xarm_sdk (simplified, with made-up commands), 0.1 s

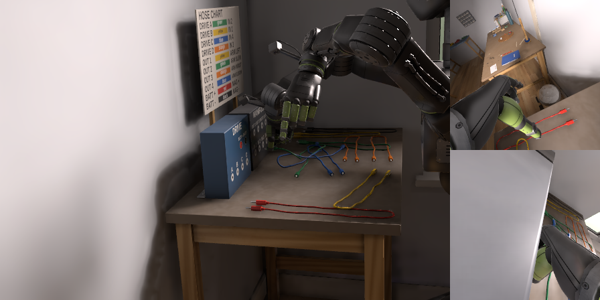R 547 -141 40, 15 4 -99, -4 -100 -5, 0, tips 17 36 106, 19 57 108, 6 45 63, -10 43 56, -22 42 51. L 402 279 212, 24 0 -97, 0 -100 0, 72, tips 15 12 123, 15 -106 124, 6 -44 75, -10 -40 67, -21 -39 59. Base. Camera 138 1501 504, 32 -91 -26, -95 -31 -7
right.set_servo_cartesian([547.2, -140.6, 40.2, -177.2, -8.3, -2.7])
right.set_gripper_position(0)
right.move_thumb(17.4, 35.7, 105.7)
right.move_index(19.1, 56.7, 107.9)
right.move_middle(6.5, 44.6, 62.6)
right.move_ring(-9.9, 43.0, 55.7)
right.move_little(-21.7, 41.5, 51.1)
left.set_servo_cartesian([401.5, 279.1, 211.9, 180.0, -13.8, -0.2])
left.set_gripper_position(637)
left.move_thumb(15.1, 12.3, 123.0)
left.move_index(15.5, -105.5, 123.8)
left.move_middle(5.9, -43.8, 74.6)
left.move_ring(-10.2, -40.3, 66.5)
left.move_little(-21.1, -38.7, 59.3)
base.move(0.0, 0.0, 0.0)

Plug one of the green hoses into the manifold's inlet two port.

right.set_servo_cartesian([559.5, -140.5, 40.1, -177.2, -8.5, -2.7])
right.move_thumb(19.5, 50.2, 97.5)
right.move_index(21.5, 41.9, 98.6)
right.move_middle(6.5, 44.6, 62.5)
right.move_ring(-10.1, 42.8, 55.7)
right.move_little(-21.2, 41.1, 51.5)
left.set_servo_cartesian([401.4, 279.0, 212.0, 179.9, -13.8, -0.2])
left.move_thumb(15.0, 12.0, 123.1)
left.move_index(15.7, -105.6, 124.2)
left.move_middle(6.0, -43.8, 74.5)
left.move_ring(-10.2, -40.5, 65.9)
left.move_little(-21.6, -38.4, 59.9)
base.move(-0.3, 0.0, 0.0)
